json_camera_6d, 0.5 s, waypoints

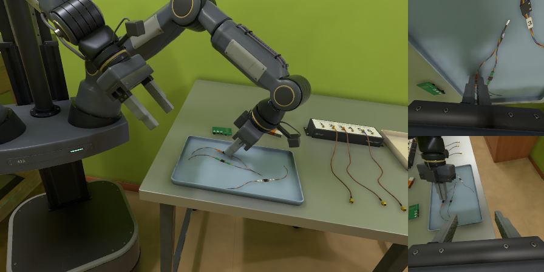R -91 -44 534, 62 75 24, -26 49 -83, 70. L 71 39 692, -50 58 64, -48 43 -76, 4. Camera 416, 8 -85 -53
{"right": {"position": [-0.091, -0.044, 0.534], "rotation": [0.742, -0.450, -0.497, -0.262, 0.488, -0.833], "gripper": 0.070}, "left": {"position": [0.071, 0.039, 0.692], "rotation": [0.720, 0.691, -0.068, -0.483, 0.428, -0.764], "gripper": 0.004}}

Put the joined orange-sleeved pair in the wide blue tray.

{"right": {"position": [-0.091, -0.044, 0.533], "rotation": [0.742, -0.450, -0.497, -0.262, 0.487, -0.833], "gripper": 0.070}, "left": {"position": [0.071, 0.044, 0.695], "rotation": [0.720, 0.691, -0.067, -0.483, 0.428, -0.764], "gripper": 0.000}}
